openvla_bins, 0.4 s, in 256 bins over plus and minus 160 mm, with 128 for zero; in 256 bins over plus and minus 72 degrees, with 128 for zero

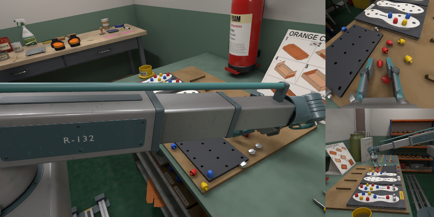R 260 74 720, -59 32 74, 55 -51 66, 32. Base. Camera 525, -12 -83 -54

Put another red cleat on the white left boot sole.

129 134 132 128 128 128 86 128 128 128
